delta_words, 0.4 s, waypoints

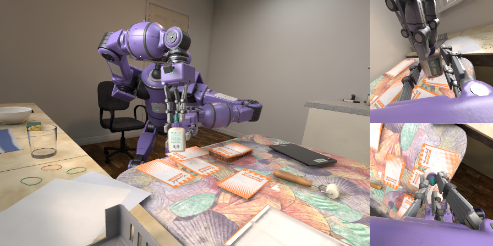R -9 136 669, 9 98 -19, -83 18 53, 15. L -7 200 659, -19 7 -98, -97 14 20, 54. Camera 307, 2 23 97, 100 -8 0

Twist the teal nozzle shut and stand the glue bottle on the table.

R right 6 up 1 near 5 tipaway 3 cw 31 tipright 6 close 15 L near 1 tipaway 1 tipleft 1 close 6
